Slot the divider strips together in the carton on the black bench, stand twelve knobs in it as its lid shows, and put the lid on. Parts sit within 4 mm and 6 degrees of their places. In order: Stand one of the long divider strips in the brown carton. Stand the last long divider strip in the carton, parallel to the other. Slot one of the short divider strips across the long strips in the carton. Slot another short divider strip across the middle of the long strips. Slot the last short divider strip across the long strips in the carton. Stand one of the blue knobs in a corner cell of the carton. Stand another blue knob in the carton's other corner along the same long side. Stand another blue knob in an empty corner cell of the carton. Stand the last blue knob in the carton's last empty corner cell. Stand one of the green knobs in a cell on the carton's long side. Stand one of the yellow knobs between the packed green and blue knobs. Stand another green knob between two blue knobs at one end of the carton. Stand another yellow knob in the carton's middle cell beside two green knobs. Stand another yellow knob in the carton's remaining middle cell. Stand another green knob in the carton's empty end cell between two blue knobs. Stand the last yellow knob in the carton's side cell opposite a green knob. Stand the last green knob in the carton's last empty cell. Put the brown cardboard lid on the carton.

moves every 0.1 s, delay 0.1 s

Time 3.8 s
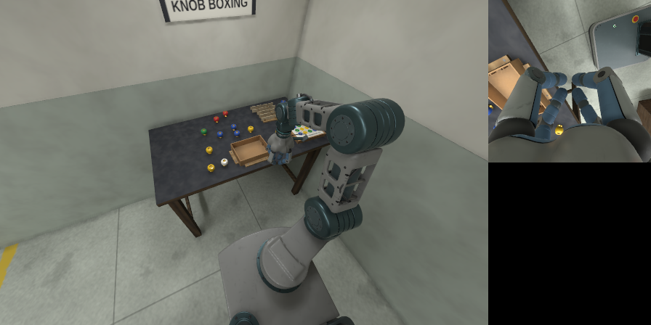C551 R539649377500600500430500429022t500479657i520500657m500520657r480500657e557552315

B443503438
B449503445
B458502455
B471501468
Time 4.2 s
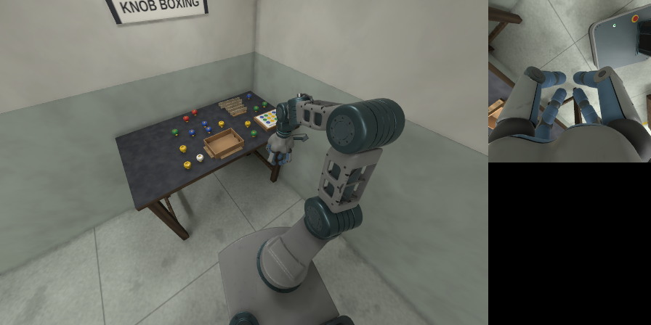C551 R539649377500600500429500429024t500478657i522500658m500522658r479500657e557552315

B485501486
R497501502 B499500494
B512500489
B523500477
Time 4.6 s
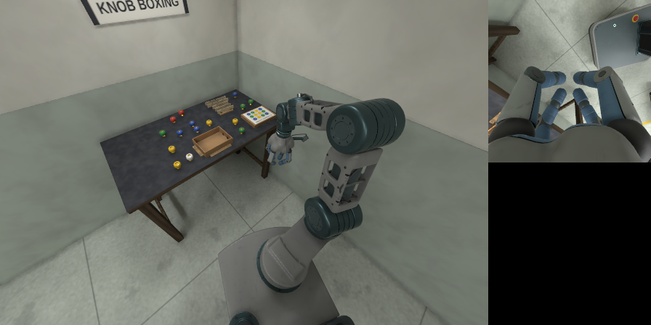C551 R539649377500600500429500429024t500478657i522500658m500522658r479500657e557552315

R501501501 B533499464
B542498453
B551498445
R501500501 B557497441
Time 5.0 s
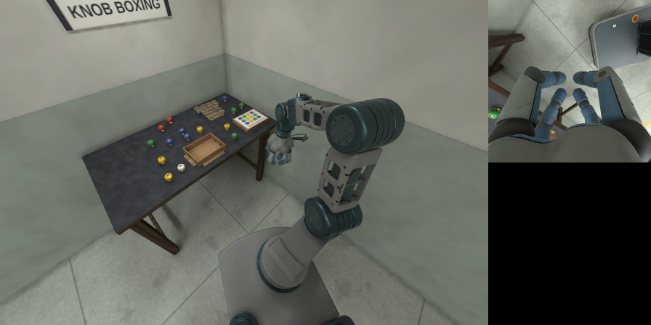C551 R539649377500600500429500429024t500478657i522500658m500522658r479500657e557552315

B562496436
B565496433
B566496434
B565496434
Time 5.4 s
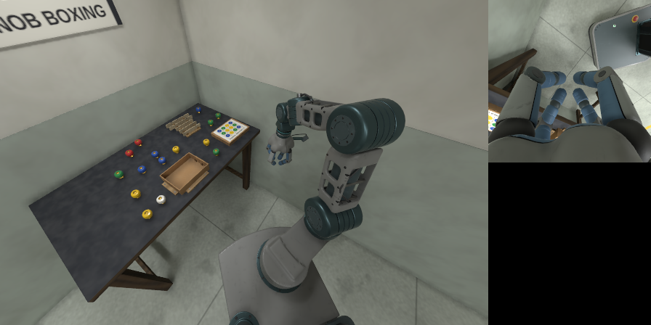C551 R539649377500600500429500429024t500478657i522500658m500522658r479500657e558552315

R501500500 B562496436
B557496442
B551497450
B543498459
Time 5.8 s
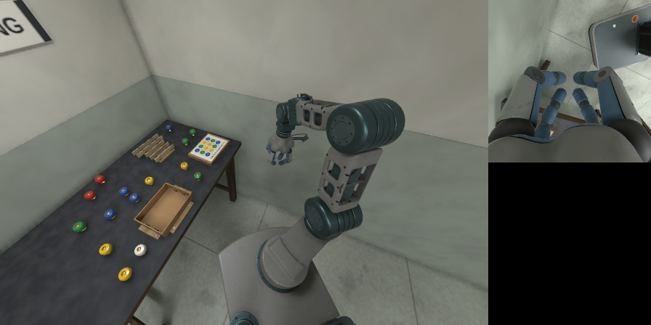C551 R540649377500600500429500429024t500478657i522500658m500522658r479500657e558552315

R499500499 B533498468
B523499477
B512499489
R499499499 B505499500
